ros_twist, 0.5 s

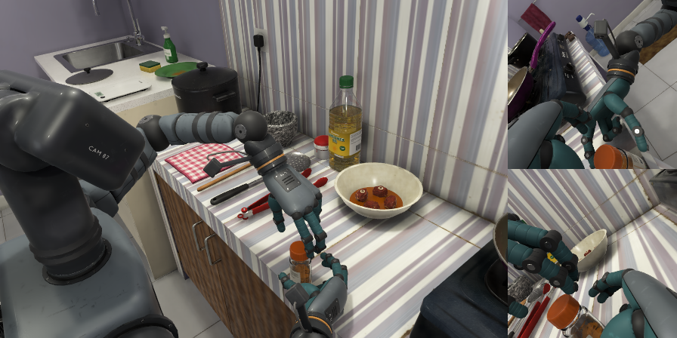R 396 -22 60, 22 94 -26, 97 -23 0, 77, tips 15 0 124, 23 92 125, 6 93 125, -10 40 64, -22 40 58. L 394 -2 130, 8 -5 -100, 0 100 -5, 76, tips 16 -1 124, 23 -93 126, 6 -92 125, -10 -41 64, -21 -39 57. Camera 69 -412 612, 44 73 -53, 81 -57 -10

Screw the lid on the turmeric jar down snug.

right_twist: {linear: {x: -0.028, y: -0.116, z: 0.072}, angular: {x: 0.00, y: 0.00, z: 0.00}}
right_gripper: {position: 0.076}
right_thumb: {thumb_x: 0.000, thumb_y: 0.003, thumb_z: 0.000}
right_index: {index_x: 0.000, index_y: 0.000, index_z: 0.000}
right_middle: {middle_x: 0.000, middle_y: 0.000, middle_z: 0.000}
right_ring: {ring_x: 0.001, ring_y: 0.000, ring_z: 0.003}
right_little: {little_x: 0.002, little_y: 0.000, little_z: 0.002}
left_twist: {linear: {x: -0.045, y: 0.024, z: 0.079}, angular: {x: -0.29, y: -0.43, z: 0.17}}
left_gripper: {position: 0.077}
left_thumb: {thumb_x: 0.000, thumb_y: 0.000, thumb_z: 0.000}
left_index: {index_x: 0.000, index_y: 0.000, index_z: 0.000}
left_middle: {middle_x: 0.000, middle_y: 0.000, middle_z: 0.000}
left_ring: {ring_x: 0.000, ring_y: 0.001, ring_z: 0.002}
left_little: {little_x: 0.000, little_y: 0.001, little_z: 0.003}
